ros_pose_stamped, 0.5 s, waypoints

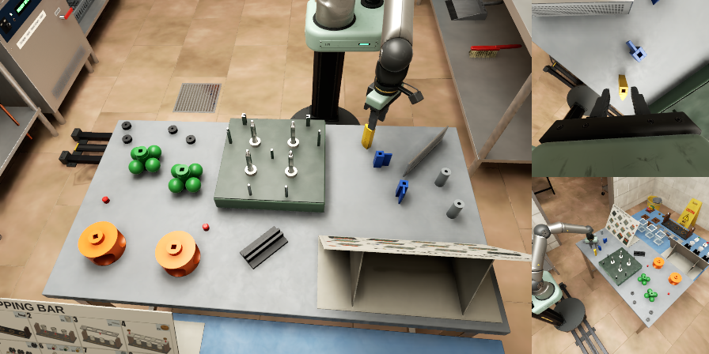R 611 115 115, 3 -3 -100, 79 -62 4, 38. Base. Camera 1370 -77 912, -56 -11 -82, -10 99 -7
pose: {position: {x: 0.6109, y: 0.1152, z: 0.1155}, orientation: {x: 0.899, y: 0.437, z: 0.006, w: 0.019}}
gripper: {position: 0.0379}
base: {forward: 0.0000, left: 0.0000, turn_left: 0.000}

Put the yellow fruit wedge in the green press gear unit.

pose: {position: {x: 0.6112, y: 0.1067, z: 0.1132}, orientation: {x: 0.939, y: 0.345, z: 0.002, w: 0.000}}
base: {forward: 0.0000, left: 0.0002, turn_left: 0.000}
